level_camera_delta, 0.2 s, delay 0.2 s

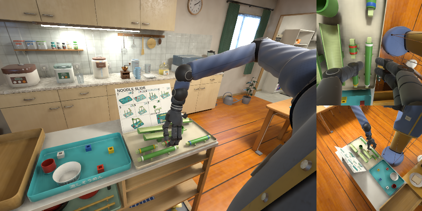R 82 506 612, -14 98 -17, 43 -9 -90, 30, tips 0 -27 176, 15 26 178, -15 26 178. Base. Camera 595, 2 44 90, 100 -5 0

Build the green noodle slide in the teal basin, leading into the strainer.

R523515505500500499499t500500500i500500500m500501499 B500500500
